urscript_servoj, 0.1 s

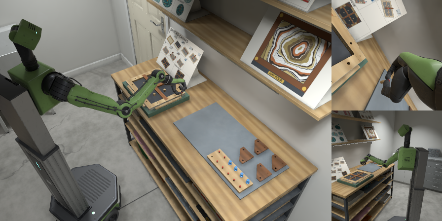R joints 38 29 73 -69 -2, 646 -484 134, 0 -42 -91, 96 -24 11, 0, tips 18 35 107, 19 54 109, 7 44 68, -10 41 60. Torso joints 757. Base. Camera -463 -1242 1294, 56 45 -70, 59 -81 -6
servoj([0.6564, 0.5079, 1.2697, -1.2110, -0.0360])
rq_move(255)
set_thumb([0.018, 0.035, 0.107])
set_index([0.019, 0.054, 0.109])
set_middle([0.007, 0.044, 0.068])
set_ring([-0.010, 0.041, 0.060])
set_torso([0.757])
set_base([0.000, 0.000, 0.0000])

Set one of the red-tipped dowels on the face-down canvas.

servoj([0.6667, 0.5093, 1.2832, -1.2333, -0.0411])
rq_move(254)
set_thumb([0.018, 0.038, 0.105])
set_index([0.020, 0.050, 0.107])
set_torso([0.737])
set_base([0.000, 0.000, 0.0001])
